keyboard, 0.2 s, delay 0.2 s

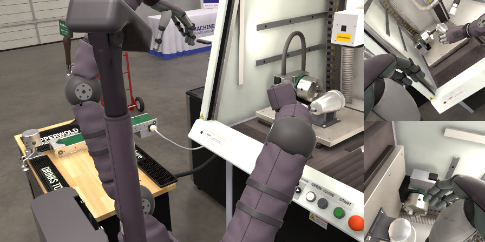R 408 487 1185, 80 45 40, -40 -10 91, 104, tips 15 -18 139, 21 101 141, 4 102 141, -12 102 136, -28 105 121. L -38 235 1109, 0 100 0, -83 0 -56, 114, tips 15 24 137, 21 -109 141, 4 -109 140, -13 -110 136, -28 -111 118. Camera 820, -2 41 91, 100 6 0

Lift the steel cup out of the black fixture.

R> d9 f5 w7 q2 l2 x1
